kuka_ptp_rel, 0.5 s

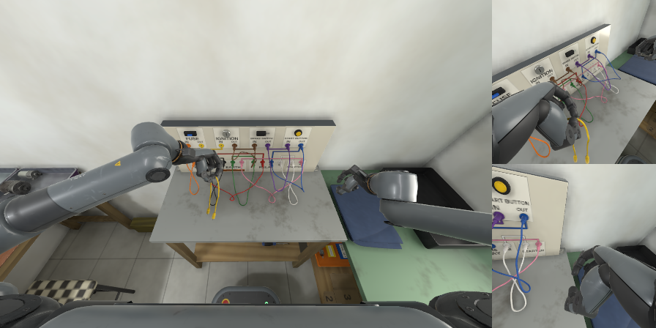R joints 34 107 -76 130 21 -31 126, 479 -352 170, 12 36 -93, 82 -56 -11, 10, tips 18 28 108, 26 66 109, 6 44 75, -13 40 67. L joints 26 70 -32 139 67 -63 55, 448 101 269, -27 -33 -91, -93 35 15, 0, tips 18 -38 108, 24 -52 109, 6 -44 67, -13 -42 59. Torso joints 746. Base. Head 0 49. Camera 129 0 698, 66 0 -75, 0 -100 0

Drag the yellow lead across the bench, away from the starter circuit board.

R: PTP_REL {A1 -0.03, A2 0.02, A3 0.00, A4 -0.01, A5 -0.05, A6 0.04, A7 0.04}
R: GRIP(10.6)
L: PTP_REL {A1 -12.49, A2 5.42, A3 -0.64, A4 1.02, A5 -9.34, A6 9.20, A7 -2.92}
L: SET_thumb({thumb_x -0.1, thumb_y 1.0, thumb_z 0.9})
L: SET_middle({middle_x 0.0, middle_y -0.1, middle_z 1.1})
